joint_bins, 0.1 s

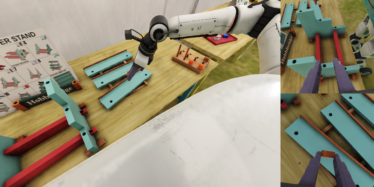R joints 102 61 -108 114 -91 54 6, 491 -196 132, 31 33 -89, 74 -68 0, 31. L joints 113 89 -95 78 -48 106 -81, 374 450 290, 8 -68 -73, -99 -11 0, 30. Torso joints 357. Base. Head -31 55. Camera 132 -38 515, 49 -30 -82, -52 -85 0

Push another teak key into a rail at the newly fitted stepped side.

124 115 131 121 133 127 118 0 128 128 128 128 128 128 128 61 128 128 128 128 128 128
